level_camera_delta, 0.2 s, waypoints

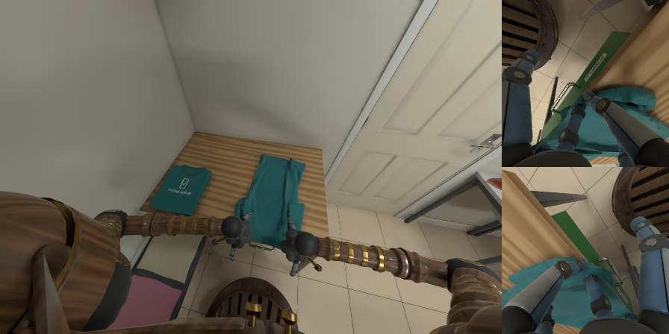R 197 883 243, 3 97 24, -100 2 5, 0, tips 0 -10 182, 115 0 177, -1 8 183, -129 0 171. L -45 884 299, 9 97 23, -92 -1 39, 0, tips 0 9 183, 115 0 177, -1 -10 184, -115 0 177. Base. Head 11 49. Camera 1696, 0 76 65, 100 0 0

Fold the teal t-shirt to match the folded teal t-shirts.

R501499500500500500500t500512491i508500496m501481489r496500497 L499500500500500500500t500486491i508500496m501521487r492500497 B500500500
